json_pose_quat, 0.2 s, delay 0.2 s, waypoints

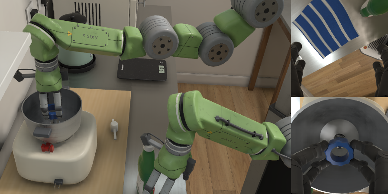R 630 -411 225, 0 0 -100, -41 -91 0, 36, tips 18 -26 146, 18 27 146, -18 24 146, -18 -25 147. L 519 -15 198, 8 -4 -100, -94 -34 -7, 126, tips 18 74 147, 18 -74 147, -18 -74 147, -18 74 147. Base. Camera 921 388 925, -49 -62 -62, -81 58 6
{"right": {"position": [0.630, -0.411, 0.225], "rotation": [0.002, 0.978, -0.209, -0.001], "gripper": 0.036, "thumb": [0.018, -0.026, 0.146], "index": [0.018, 0.027, 0.146], "middle": [-0.018, 0.024, 0.146], "ring": [-0.018, -0.025, 0.147]}, "left": {"position": [0.519, -0.015, 0.198], "rotation": [0.008, -0.817, 0.575, -0.046], "gripper": 0.126, "thumb": [0.018, 0.074, 0.147], "index": [0.018, -0.074, 0.147], "middle": [-0.018, -0.074, 0.147], "ring": [-0.018, 0.074, 0.147]}, "base": [0.000, 0.000, 0.000]}

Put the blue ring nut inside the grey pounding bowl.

{"right": {"position": [0.630, -0.412, 0.220], "rotation": [0.003, 0.977, -0.211, 0.000], "gripper": 0.022, "thumb": [0.018, -0.015, 0.143], "index": [0.019, 0.010, 0.141], "middle": [-0.017, 0.009, 0.141], "ring": [-0.017, -0.009, 0.142]}, "left": {"position": [0.520, -0.016, 0.198], "rotation": [0.008, -0.817, 0.575, -0.047]}, "base": [0.000, 0.000, 0.001]}
